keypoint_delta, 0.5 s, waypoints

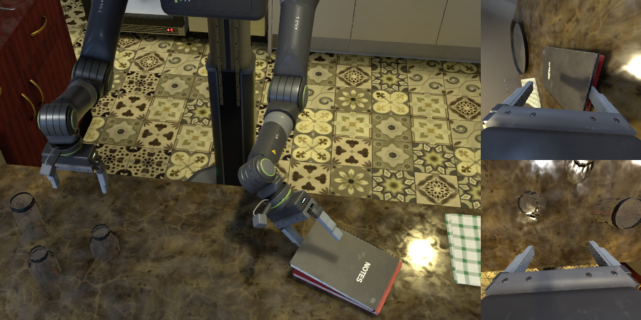R -403 1045 910, 0 100 0, -99 0 14, 110. L 151 1097 780, 66 64 -39, -55 77 33, 110. Camera 1175, -2 73 68, 100 2 0

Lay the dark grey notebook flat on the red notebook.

R500500500500500500500500500 L479506513494500504496514504
